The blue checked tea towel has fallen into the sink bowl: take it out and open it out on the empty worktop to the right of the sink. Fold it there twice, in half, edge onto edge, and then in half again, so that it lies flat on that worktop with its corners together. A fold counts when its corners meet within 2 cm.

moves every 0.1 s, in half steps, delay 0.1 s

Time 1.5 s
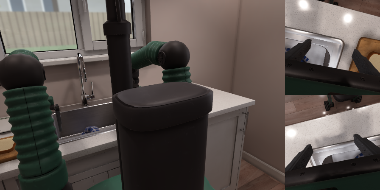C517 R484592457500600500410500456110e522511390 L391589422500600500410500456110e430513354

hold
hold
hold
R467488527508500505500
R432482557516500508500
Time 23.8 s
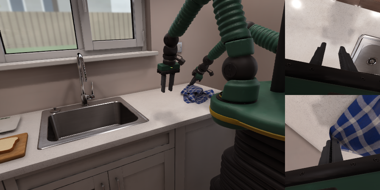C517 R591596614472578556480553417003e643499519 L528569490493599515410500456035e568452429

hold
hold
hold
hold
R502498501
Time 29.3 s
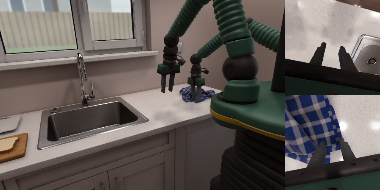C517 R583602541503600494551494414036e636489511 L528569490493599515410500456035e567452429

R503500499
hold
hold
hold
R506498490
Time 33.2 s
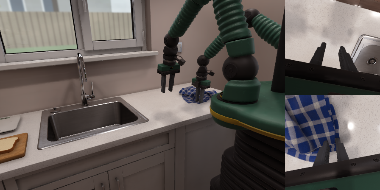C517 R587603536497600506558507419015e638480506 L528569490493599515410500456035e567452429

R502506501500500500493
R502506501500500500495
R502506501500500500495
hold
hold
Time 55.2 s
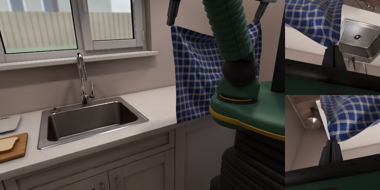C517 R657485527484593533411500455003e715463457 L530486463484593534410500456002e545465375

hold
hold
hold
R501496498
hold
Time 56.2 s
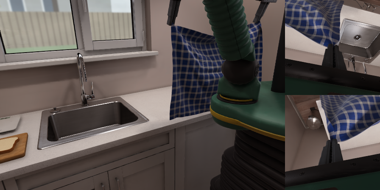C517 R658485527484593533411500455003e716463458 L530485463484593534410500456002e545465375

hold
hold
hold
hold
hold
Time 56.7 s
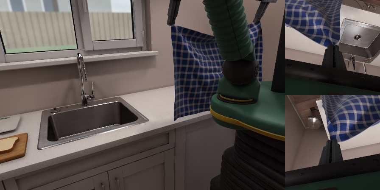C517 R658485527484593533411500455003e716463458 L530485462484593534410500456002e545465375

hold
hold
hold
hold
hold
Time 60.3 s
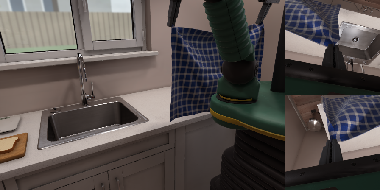C517 R662489520486594529410500455003e719465451 L530489454485594530410500456002e544470368

R503580492487500494500e538536549 L491580488488500493500
R490584527492500495500e524526548 L485582524490500496500
R478576555500500500500e507512538 L476574553499500502500
R468562570508500505500e498504529 L466562570508500505500
R460552579516500508500e495500530 L460550579516500508500
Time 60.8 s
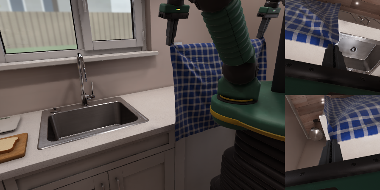C517 R659509523488596524411500455003e724471462 L526509456488596524410500456002e539473368

R457546584521500508500 L457546584520500510500
R458548587520500510500 L455548587520500510500
R460552588518500509500 L457552589518500509500
R461556586515500507500e470484533 L458554587514500508500
R463558583513500506500 L458556582512500507500
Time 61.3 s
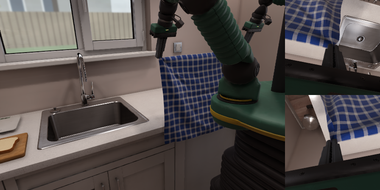C517 R648524545482591537411500455003e720469471 L515524478482591537410501456002e533473377

R462558580511500505500 L459560578510500506500
R463560578511500505500 L461560577510500506500e467508557
R465560579511502505500 L461560577510500506500
R465562579510502504500e463512567 L460560579510500506500
R465560579510500504500 L461560577508500505500
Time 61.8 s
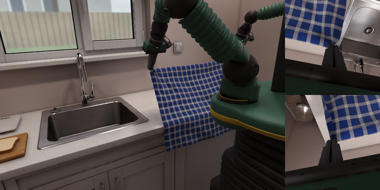C517 R638541565479588543411501455003e710469486 L505541499479587544410500456002e524475393

R465560579508500505500 L460560579508500505500
R465560579511500505500 L460560579508498505500e464536569
R465560579511502505500e464540569 L460560576510498506500
R466560578511502505500e465548568 L460560576511500505500
R466560578511500505500e463554567 L460560576510500506500
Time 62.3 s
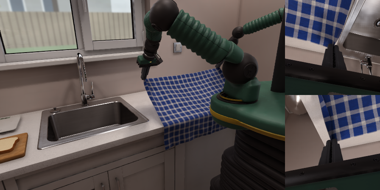C517 R628558585476584549411500455003e700479505 L495558519476584549410500456002e515485411

R467560580511500505500e461556563 L461560577510500506500
R467562580511502505500e458562561 L461560577510500506500
R467562580511502505500 L459560578510498506500
R467560580511500505500 L459560578512498507500
R468560579511500505500 L460560576512500507500
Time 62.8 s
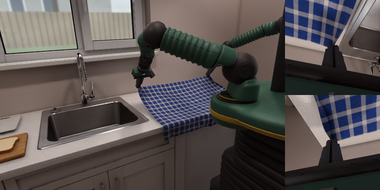C517 R618576605472579554411500455003e690495520 L485576540473579555410500456002e511500429

R469558577511502505500 L462558573510500506500e501578567
R470554571511502505500 L465554568508498505500e508578564
R474548564511502505500 L468548560508498505500
R481540554 L471540550508500505500
R486532545508500503500 L476532542507500504500
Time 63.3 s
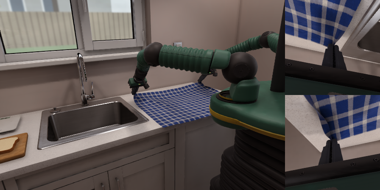C517 R609592623470574560411500455003e677513528 L476592557471574561410500456002e513518444

R486528541508500503500 L478528538507498504500
R488526538 L482526533
R494514525504502500500 L487516520
hold
hold
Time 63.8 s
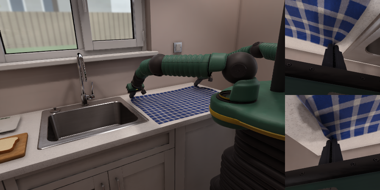C517 R605600632469572562411500455003e670523529 L472599566469571563410500456002e517527451

hold
L500496496502500501500
R503498499
L501498498
hold
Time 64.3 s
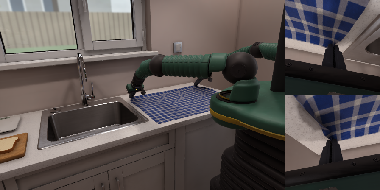C517 R606599632469571563411500455003e670523529 L471599566469571563410500456002e517527451

L502494497
L502494497
L502494497
hold
hold
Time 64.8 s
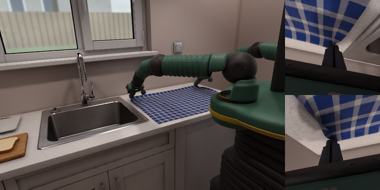C517 R606599632469571563411500455003e670523529 L472599566469571563410500456002e517526451

R502496497
hold
R502496497500500500517 L502496497500500500517
hold
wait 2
R506500499502500501500e503512499 L499500497
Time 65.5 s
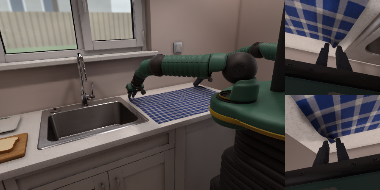C517 R606599632469571563411500455020e670523529 L471599566469571563410500456019e517526451

R517504506503500502500e509520501 L490504496503500502500
R526506511 L485506493
R531502515 L482502491
R533500516 L479500492
R534496517 L477498491
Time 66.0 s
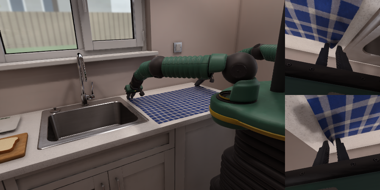C517 R611601635468570564411500455020e673527529 L468600565468570564410500456019e517529451

R529488511 L481488488
R522472507 L489470488
R515452491500500500506 L502452482500500500505
R509440466497500498500 L521440470497500498500e481454467
R507438436493500496514e540424489 L539436452492500497515
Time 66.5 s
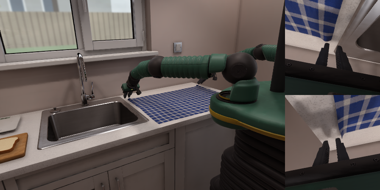C517 R617595637468571563411500455026e679521528 L465594562469570564410500456025e514524446

R507442410490500494500e544416482 L557442434489500495500
R506456419489500495500e532434482 L553458437489500495500
R503478453e512470491 L531478465493500496500
hold
R499502502498500499500
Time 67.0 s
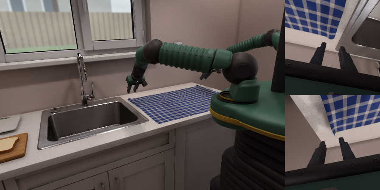C517 R618584621471575559411500455036e686506525 L475584550470575559410500455035e511511437

R499500502 L502500501
R503496492499498497500 L505496492498502499500
R515490469496488491500 L516492467492512502500
R527488446493478484500 L525488445482522506500
R532488433491472480500e541480483 L528488432479528508500
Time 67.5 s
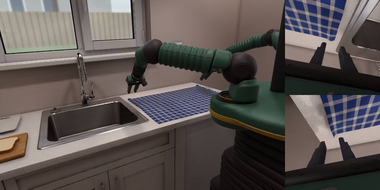C517 R620584618472578556413504451036e689504523 L476584547473578557408497461035e510508433

R535488432491472480500e539482482 L529488431478530505500
R535488432491472480500e535482482 L529490431478530505500
R532490433490470478500e529484483 L529490431477528507500
R532490433490470478500 L529488431477528507500
R534488434490470478500 L530488429475530506500
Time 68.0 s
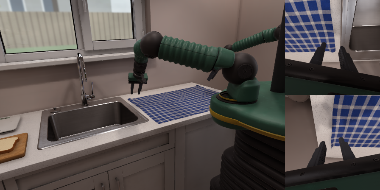C517 R628582601475587543430514430036e698497518 L484582530481586547402486487035e509501422

R537488433490472478500 L530490429476530504500e500486469
R537488433489472479500 L527488430478528505500e500486469
R535488432489470479500 L525490429477528507500e502484473
R534488434490470478500 L527490430475530506500
R534494434489470479500 L529492431476530504500
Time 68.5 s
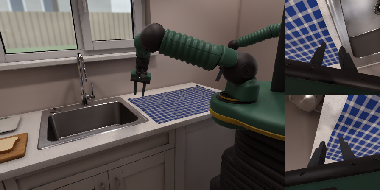C517 R637579585482594530454519413036e704491512 L490580512486593533403480516035e510496413

R535498437490470482503e518490483 L528496432479530503503
R533506436491468485500e524498484 L527504434482532503500
R532510437491466488504e526502485 L529512438486534500500
R531516439490466489500e525504487 L530516441487534499500
R528518440490466489500e522506488 L530518441487534499503
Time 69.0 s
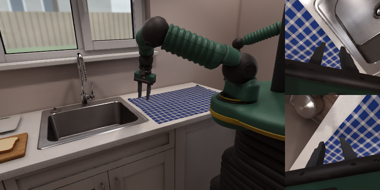C517 R645581569489597519483517403040e710489507 L498581496492597521413483545038e511493405

R528518440490466489500 L530518441487534499500
R531516439489466491500 L530518441487534499500
R531516439491466492500 L530518441487534499500e498508477
R531516439492466490504 L529516442487534499503e498510477
R530518441490466489500 L527516441487534499500e499508478
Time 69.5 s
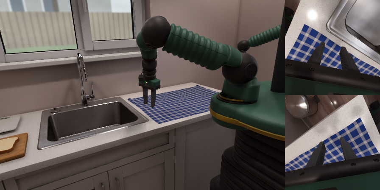C517 R653586553493599509515510402040e716489502 L505586481497599511431490572044e511494398

R530518441489466491505 L527518441487534499500
R530516441489466491500e516506489 L528518440487534499500
R529514445492470490500e512506491 L528514444487532499500
R519508465494480494500 L518508464491520499500
R508502486
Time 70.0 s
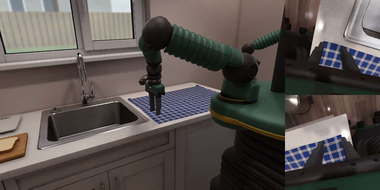C517 R660591539500600500543500410046e720490499 L512591467500600501455499589044e511494393

hold
hold
hold
hold
hold
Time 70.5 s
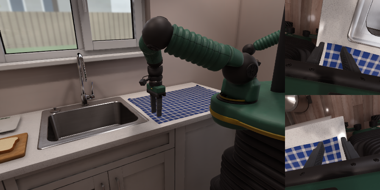C517 R660591538501600499545499411046e720490500 L512591466500600500456500590044e511495393

L501498498
hold
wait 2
R499520494502500501500 L506520501502500501500
R497542493503502502500 L510542506503502502500
R497546493 L510546506
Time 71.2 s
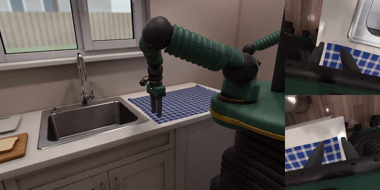C517 R660594538500600500544500410046e719492501 L513595466500600500456500590044e510496395

R498538496 L505538503e488526509
R499532497503500499500 L503532499
R501524498 L501526498
R501512498 L501514498
R501504498 L501502498502500501503
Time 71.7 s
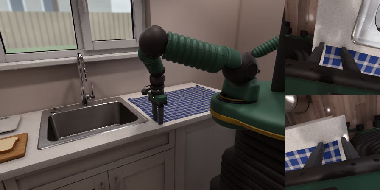C517 R660603538500600501544501410046e718495504 L514604467499600501457499590044e508501397

L501502498500500500503
hold
hold
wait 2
R501494498
R500488500e504502498
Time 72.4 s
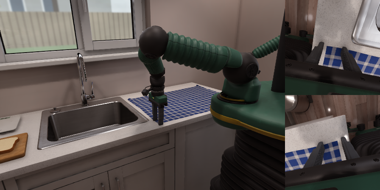C517 R660604538500600502544502410046e718495504 L514604467499600502457498590047e508501397

hold
R499498502
R499504502
R500506500500500500492 L499502497500500500491
R501504498
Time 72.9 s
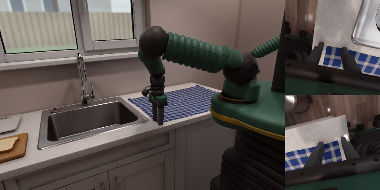C517 R660603538500600502544501410046e719496504 L514604467499600502457498590047e508501396

R501500498502500501487 L500502496500500500487
R502500497502500501500 L502502497500500500500
R502500497502500501490 L502502497500500500490
R501500498502500501490 L500502496502500501490
R501500498502500501490 L500502496502500501490
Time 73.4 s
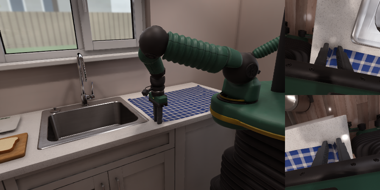C517 R660604538499600503544503410020e719496503 L514604468498600504457496590019e509500395

R501500498502500501490 L500500496502500501490
R501498498503500499491 L500500496502500501495
R502498497503500499495 L501500498500500500495
L501500498500500500495
hold
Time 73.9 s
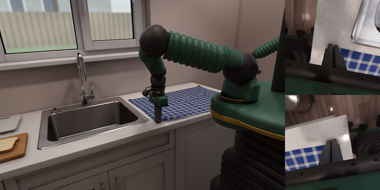C517 R660604538498600505544505410003e720495503 L514604467498600505457494590002e509500394

L499500497
hold
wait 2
R503458492 L504458490e511480486
R506416487 L508416484e525456471
R506392483500498500500 L511394479500498500500e534444464
